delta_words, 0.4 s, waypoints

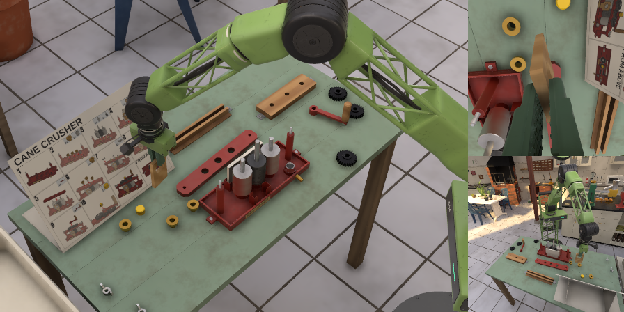R -191 1296 1141, 4 100 7, -83 -1 55, 9. Base. Camera 1499, 0 74 67, 100 -1 0

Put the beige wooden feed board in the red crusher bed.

R right 142 up 53 away 18 cw 6 tipright 1 close 9 B500500500
